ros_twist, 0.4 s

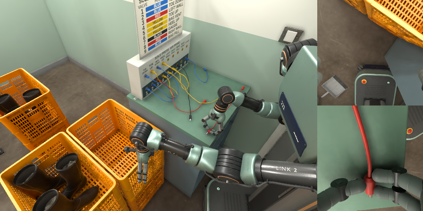R 320 -182 4, 16 24 -96, -82 58 1, 7, tips 0 -13 129, 12 10 130, -12 11 131. L 615 84 46, 0 0 -100, 0 -100 0, 126, tips 0 75 145, 12 -74 147, -12 -74 147. Base. Camera 480 444 823, 13 -68 -72, -98 -17 -2

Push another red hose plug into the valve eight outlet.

right_twist: {linear: {x: 0.027, y: 0.021, z: 0.054}, angular: {x: 0.07, y: 0.00, z: 0.00}}
right_gripper: {position: 0.000}
right_thumb: {thumb_x: 0.000, thumb_y: -0.011, thumb_z: 0.010}
right_index: {index_x: 0.000, index_y: 0.009, index_z: 0.006}
right_middle: {middle_x: 0.000, middle_y: 0.009, middle_z: 0.008}
left_twist: {linear: {x: 0.000, y: 0.000, z: 0.000}, angular: {x: 0.00, y: 0.00, z: 0.00}}
left_gripper: {position: 0.126}
left_thumb: {thumb_x: 0.000, thumb_y: 0.000, thumb_z: 0.000}
left_index: {index_x: 0.000, index_y: 0.000, index_z: 0.000}
left_middle: {middle_x: 0.000, middle_y: 0.000, middle_z: 0.000}
cmd_vel: {linear: {x: 0.000, y: 0.000}, angular: {z: 0.000}}
